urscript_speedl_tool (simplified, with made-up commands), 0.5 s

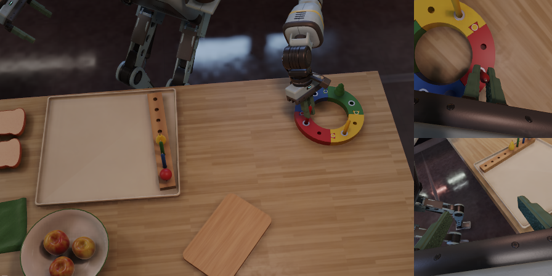R -572 1220 1213, 79 56 -25, -29 -2 -96, 110. L 295 1379 969, 26 91 -33, -78 0 -63, 11. Base. Camera 1464, -2 84 54, 100 2 0

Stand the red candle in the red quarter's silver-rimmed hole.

right: speedl(in_tool([0.000, 0.000, 0.000, 0.00, 0.00, 0.00]), a=5)
right: rq_move(0)
left: speedl(in_tool([-0.011, 0.000, 0.023, 0.00, 0.00, 0.00]), a=5)
left: rq_move(241)
set_base([0.000, 0.000, 0.000])
